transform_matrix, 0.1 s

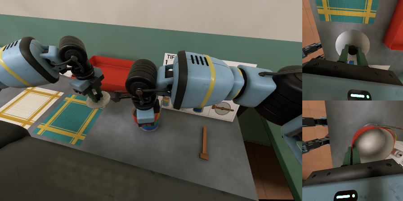R 368 90 176, 1 -1 -100, 94 34 0, 3. L 434 330 181, 0 1 -100, 98 -18 0, 24. Base. Head 14 50. Camera 161 19 563, 62 16 -77, 24 -97 0
right matrix: -0.341 0.940 0.006 0.368 0.940 0.341 -0.007 0.090 -0.008 0.003 -1.000 0.176; gripper: 0.003
left matrix: 0.177 0.984 0.003 0.434 0.984 -0.177 0.009 0.330 0.009 0.002 -1.000 0.181; gripper: 0.024
base: 0.000 0.000 0.000
head: 0.244 0.873

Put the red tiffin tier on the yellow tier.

right matrix: -0.341 0.940 0.008 0.381 0.940 0.341 -0.006 0.088 -0.008 0.005 -1.000 0.175; gripper: 0.001
left matrix: 0.176 0.984 0.003 0.434 0.984 -0.176 0.009 0.329 0.010 0.002 -1.000 0.182; gripper: 0.000
head: 0.243 0.872
